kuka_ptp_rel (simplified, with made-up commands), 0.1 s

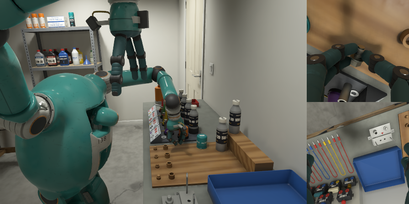R joints -14 147 44 71 -40 109 110, 388 -327 493, 0 0 -100, 0 100 0, 126, tips 0 -75 146, 12 74 147, -12 74 147. L joints 88 61 -86 114 -101 83 -67, 429 213 66, 8 19 -98, -76 -62 -19, 9, tips 0 14 146, 12 -8 146, -12 -17 148. Torso joints 477. Base. Camera 534 -736 572, -22 93 -29, 98 22 -4

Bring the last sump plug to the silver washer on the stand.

L: PTP_REL {A1 0.53, A2 -3.04, A3 -0.28, A4 -4.01, A5 1.43, A6 1.89, A7 0.55}
L: GRIP(0.0)
